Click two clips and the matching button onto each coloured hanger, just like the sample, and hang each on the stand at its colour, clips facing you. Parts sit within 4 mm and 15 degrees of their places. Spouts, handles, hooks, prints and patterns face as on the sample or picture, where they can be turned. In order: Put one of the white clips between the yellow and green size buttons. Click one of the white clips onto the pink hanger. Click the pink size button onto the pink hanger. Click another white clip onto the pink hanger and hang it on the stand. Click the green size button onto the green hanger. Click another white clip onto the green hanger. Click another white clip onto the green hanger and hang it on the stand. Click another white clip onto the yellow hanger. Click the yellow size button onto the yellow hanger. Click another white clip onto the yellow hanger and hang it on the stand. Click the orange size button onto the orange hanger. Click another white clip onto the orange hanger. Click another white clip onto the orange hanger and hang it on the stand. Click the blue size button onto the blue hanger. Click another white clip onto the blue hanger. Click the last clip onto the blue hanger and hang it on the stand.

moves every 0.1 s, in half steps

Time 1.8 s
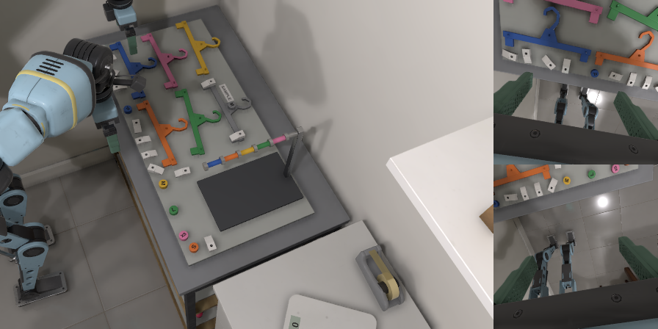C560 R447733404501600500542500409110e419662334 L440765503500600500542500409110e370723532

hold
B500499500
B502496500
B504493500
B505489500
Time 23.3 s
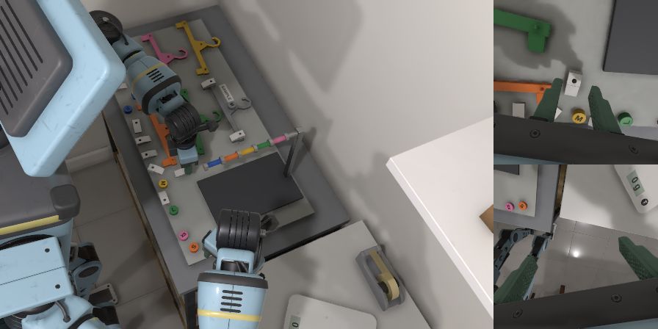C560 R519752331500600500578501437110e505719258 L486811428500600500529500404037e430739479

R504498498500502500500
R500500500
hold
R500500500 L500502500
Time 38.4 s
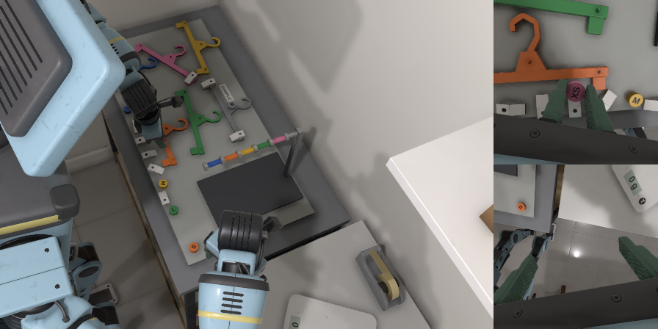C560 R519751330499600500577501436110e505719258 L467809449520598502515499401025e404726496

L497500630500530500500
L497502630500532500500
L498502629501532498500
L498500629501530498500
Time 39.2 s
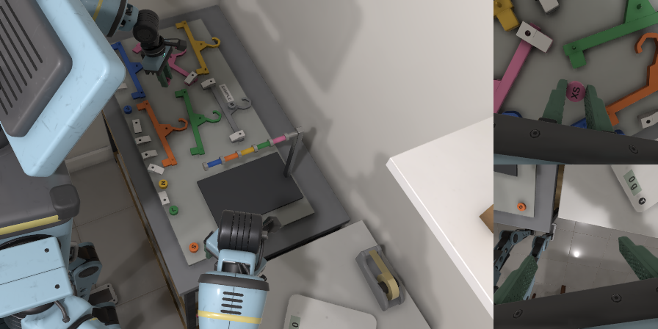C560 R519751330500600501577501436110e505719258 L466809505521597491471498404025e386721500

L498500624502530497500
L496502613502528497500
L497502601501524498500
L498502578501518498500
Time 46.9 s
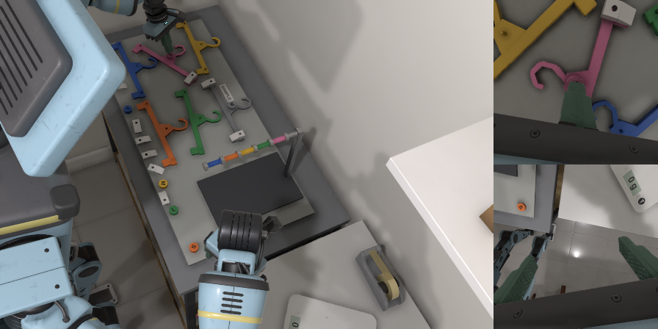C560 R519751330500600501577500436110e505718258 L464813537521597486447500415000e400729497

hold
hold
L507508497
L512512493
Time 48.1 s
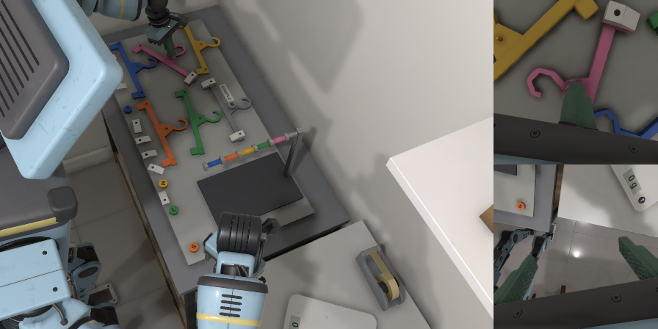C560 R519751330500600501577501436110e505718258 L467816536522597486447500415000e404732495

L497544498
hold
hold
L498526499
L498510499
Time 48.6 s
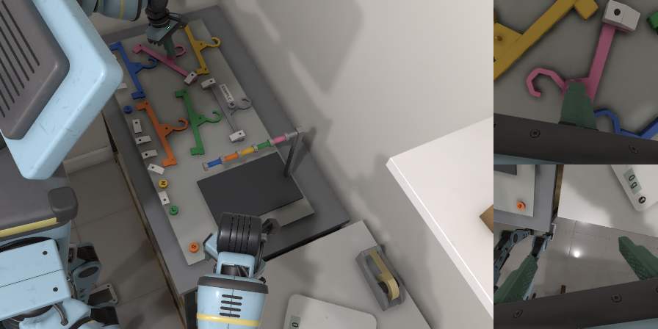C560 R519752330500600501577501436110e505719258 L466816536522597486447500415000e404732495

L500494500
L500482500
L500480500
hold
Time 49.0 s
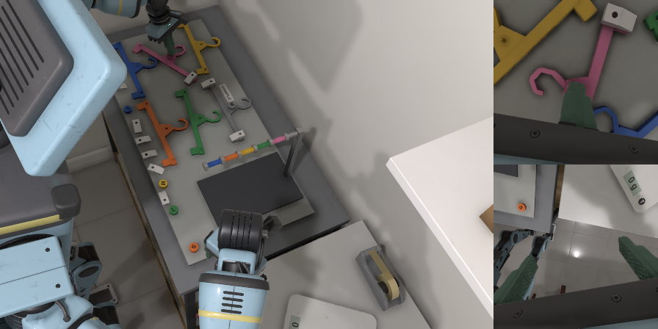C560 R519751330500600501577500436110e505719258 L467813536521597486447500415000e401730496

L498500499
hold
L497502501500498500531
L482502498498488503500
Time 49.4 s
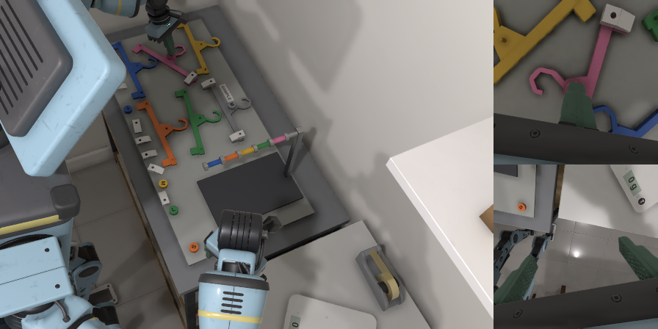C560 R519751330500600501577500436110e505719258 L466813536522597486447500415002e401730496

L462500496497476508500
L428500495497452515500e433466517
L396498493497430519500
L379498491497418522500
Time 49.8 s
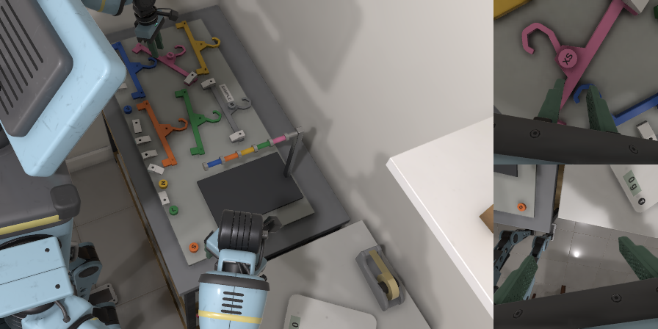C560 R519751330500600501577501436110e505719258 L452812535515598491479495402031e387724500

L377498489498416521500
L380500489499416519500
L383500491502418518500
L409500492503436514500
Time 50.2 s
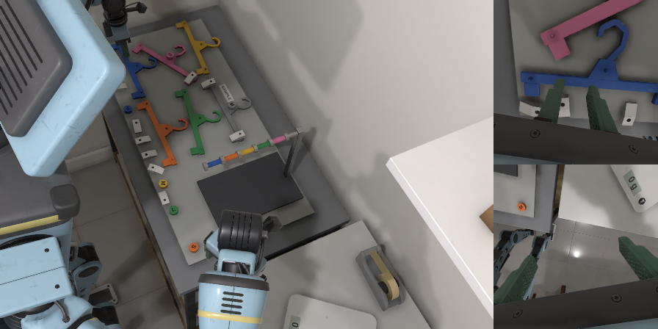C560 R519751330500600501577501436110e505719258 L426812532504600498540497408031e366719499

L440500493502456508500
L471500497502478504500
hold
hold
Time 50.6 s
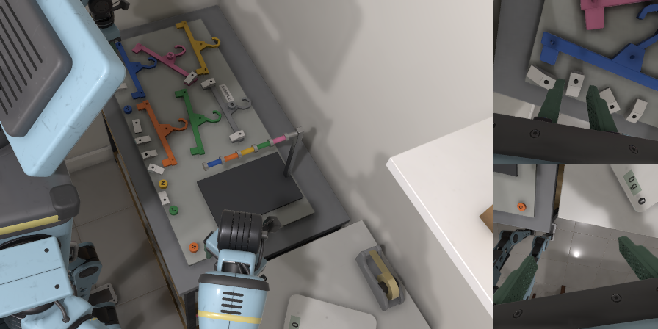C560 R519751330500600501577501436110e505719258 L417811532501600501558500418031e359718498

L500502500499500502500
hold
L500504500500500500497
L498512499
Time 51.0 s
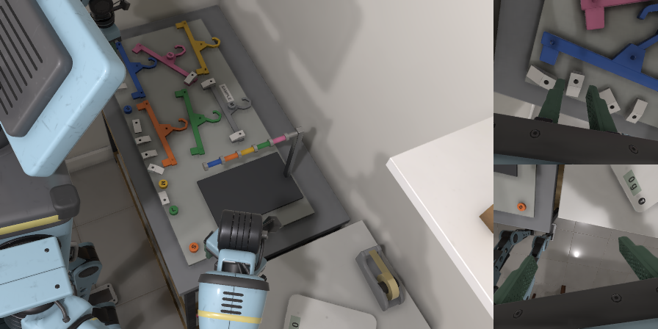C560 R519751330500600501577501436110e505719258 L417812532500600500558500419028e360718498

L497522498499500502500
L498534496
L499538497
L498532499
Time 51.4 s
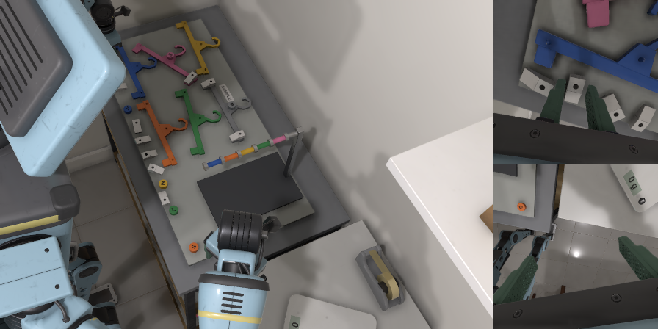C560 R519751330500600501577501436110e505719258 L417818531499600500558500419028e363720498

L500520500
L500510500e509498501
Le506494502
hold
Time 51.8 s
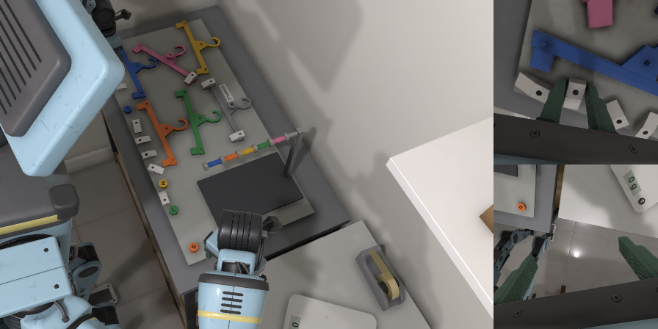C560 R519751330500600501577500436110e505718258 L417821531500600500558500419028e365720499

L498502499500500500472
hold
hold
hold
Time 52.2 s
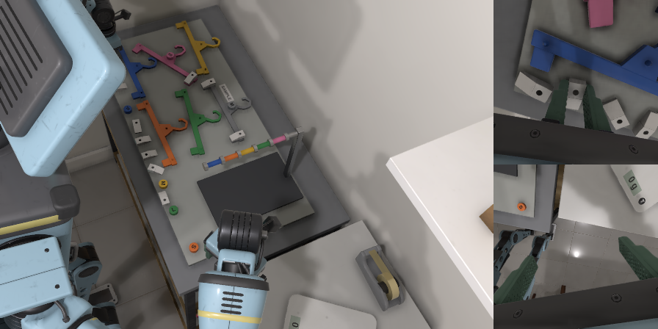C560 R519751330500600501577501436110e505719258 L417821531500600500558500419021e364720499

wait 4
L500498500
hold
hold
hold
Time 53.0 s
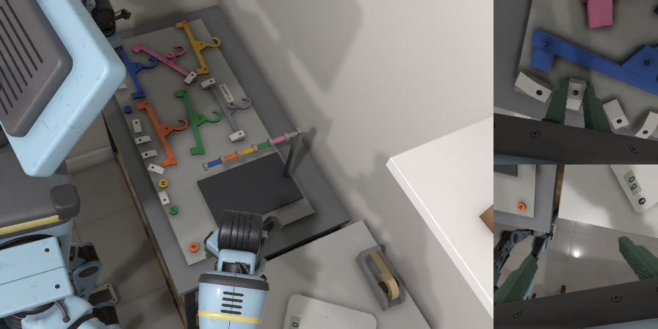C560 R519751330500600501577501436110e505719258 L417821531500600500558500419021e364720499

L499488502
L501472503
L510450507497496501500
L520438516497490501500
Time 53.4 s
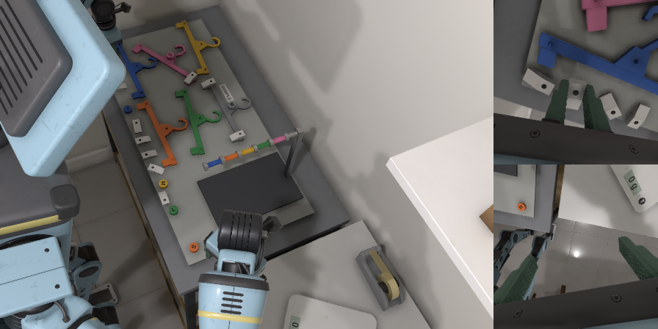C560 R519751330500600501577501436110e505719258 L418815532500600500559500419021e362718499

L548452537499478502500
L574478555499466502500
L581496559499464502500
L568504553501468503500
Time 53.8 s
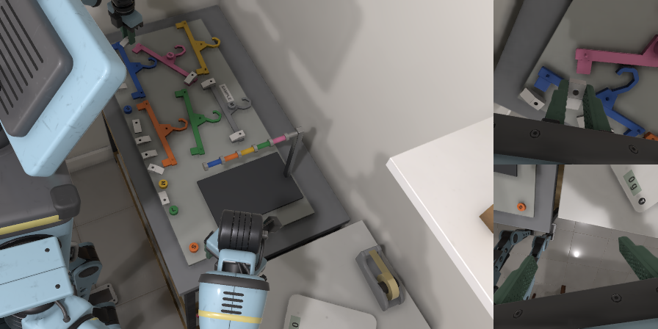C560 R519751330500600500577501436110e505719258 L431808542499600498575500433021e377720500

L548504537502476501500
L529502522502486501500
L512500511
L503500502500498500500
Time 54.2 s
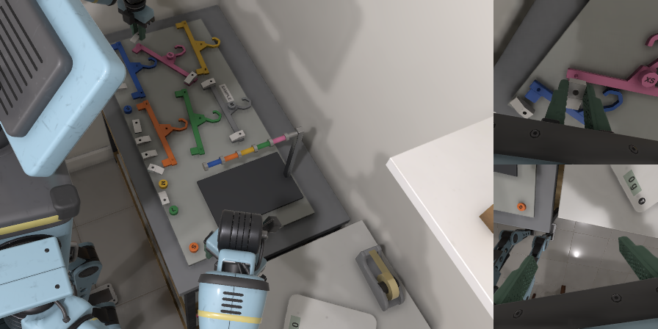C560 R519751330500600501577501436110e505719258 L438809548498600498582501443021e388723500

hold
hold
L500512500e507498497
L498524499501500498500
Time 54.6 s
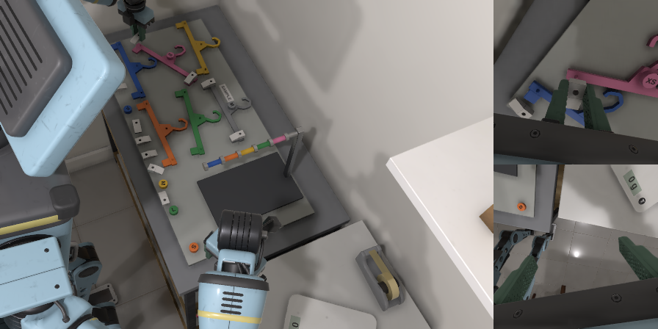C560 R519751330500600501577501436110e505719258 L438810547498600498582501443021e389723500

L499532497
L498534499501498498500
L502526501
L501520503
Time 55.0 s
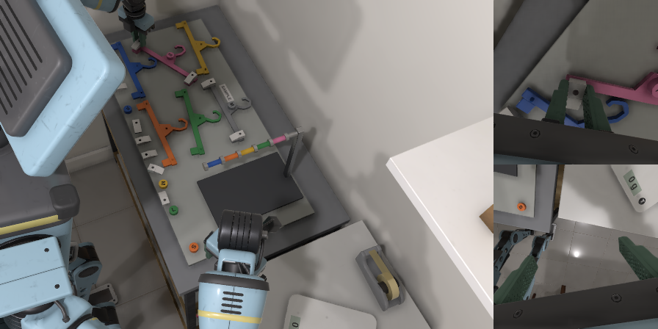C560 R519751330500600500577501436110e505719258 L438817547499600499583500444021e390726499

L501518503
L500520500
L500520500
L498524499
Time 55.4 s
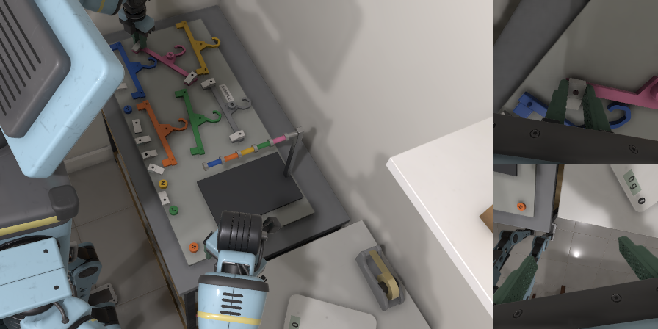C560 R519751330500600501577501436110e505718258 L438819548500600499583500444021e392728498

L498528499
L498530499
hold
hold
hold
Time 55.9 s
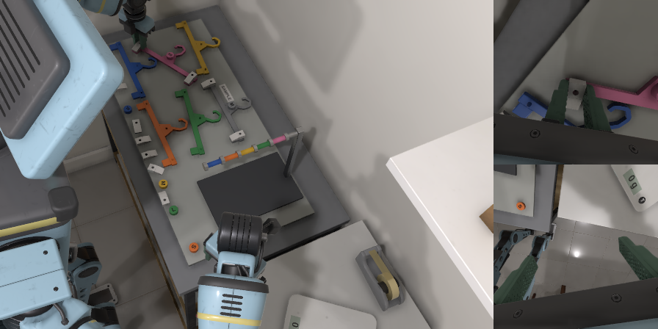C560 R519752330500600501577501436110e505719258 L438819547500600499583500444021e393728498

L500518500
L500504500
L500478500
L503452495501502498500
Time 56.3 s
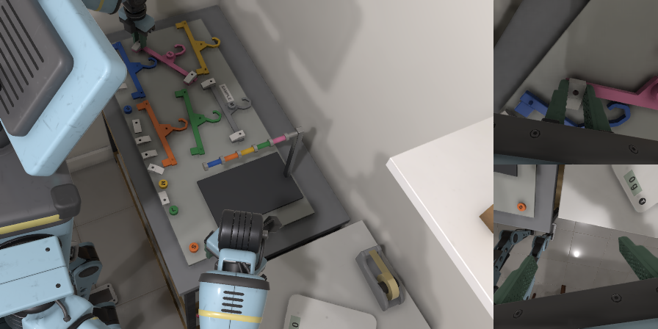C560 R519751331500600500577501436110e505719258 L439816548499600499583500444021e391727499

L523446477507508486500
L541460457512512475500e435460507
L551470445517516468500
L564474434523518462500
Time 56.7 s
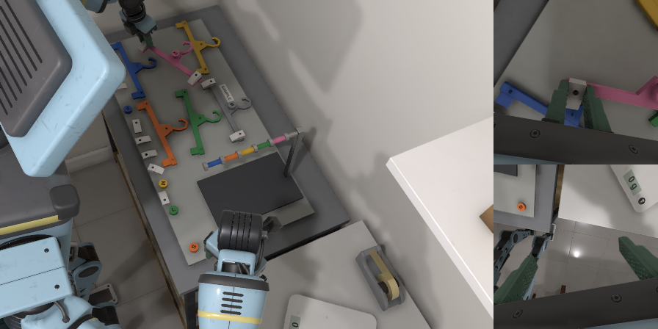C560 R519751330500600501577501436110e505719258 L447808538518598510576492436021e379719500

L575474425527520456500
L575476420526520457500
L567480425525518463500
L561484430524516468500
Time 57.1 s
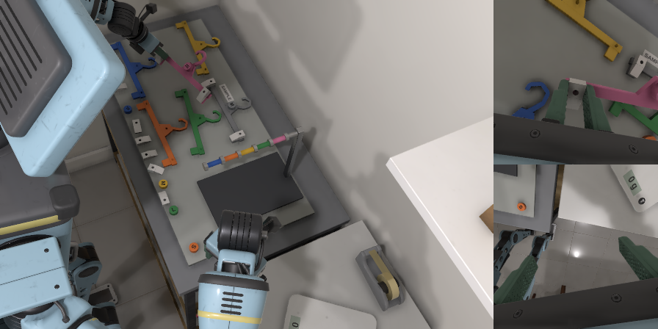C560 R519751330500600501577501436110e505719258 L461803524544587523565486425021e370719500

L561484430523514470500
L564484427523512472500e511532498
L568482420525512473500e518548495
L572482414525510473500e531556494
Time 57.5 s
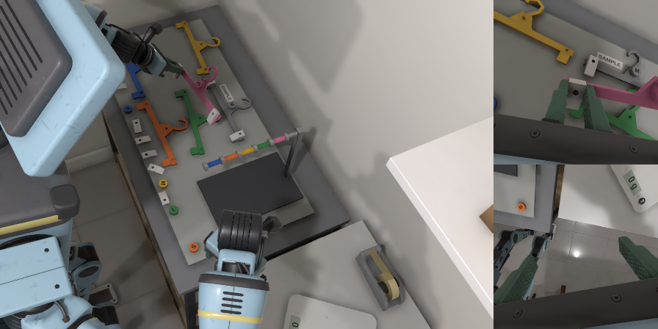C560 R519751330500600501577500436110e505719258 L477799506565568533553489416021e372725499

L577480407525510473500e549556492
L580482402525508473500e564558488
L580480399525508473500e573560481
L575484399522506478500e580560474
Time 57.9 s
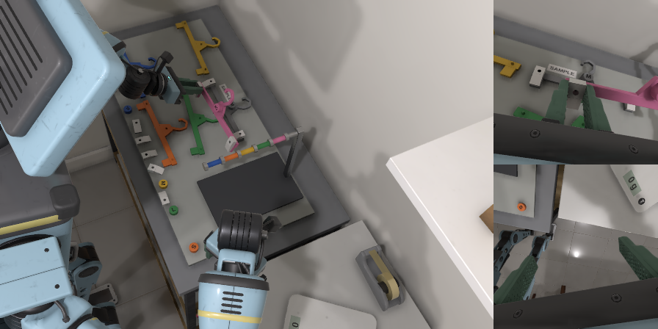C560 R519751330500600500577500436110e505718258 L493796484578548539547495412021e385738497

L574488398518506481500e584558468
L570488395514504486500e587554460
L565494392509502490500e588550451
L564496391e590544445
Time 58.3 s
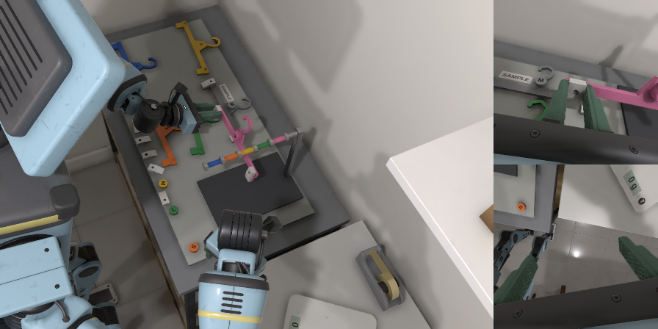C560 R519751330500600500577500436110e505718258 L509793462583537541545499411021e404749488

L562500390502500497500e590540438
L560502389e586536430
L563496393501502496500e582530425
L564488398504502491500e577524422
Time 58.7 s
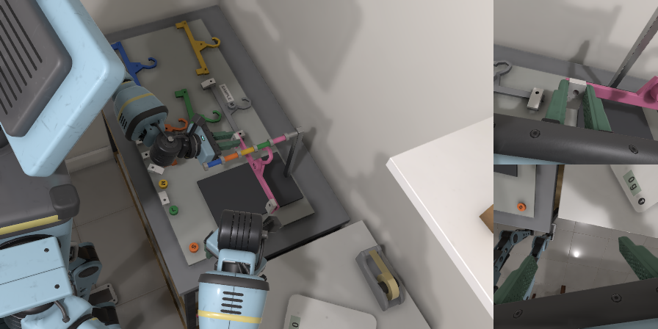C560 R519751330500600500577500436110e505718258 L522793438584534542545499411021e423757473

L562472422509500480500e564516430
L554442466516500465500e539502456
L541432504520502460500e518494483
L526444515516502465500e509492497
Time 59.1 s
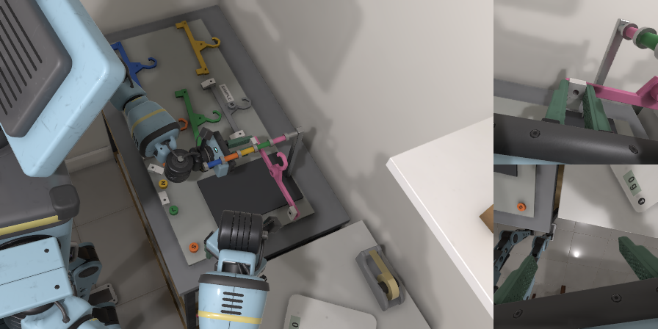C560 R519751330500600501577501436110e505718258 L533781432589508544544499410021e433758463

L515466510510500478500
hold
hold
L499500502
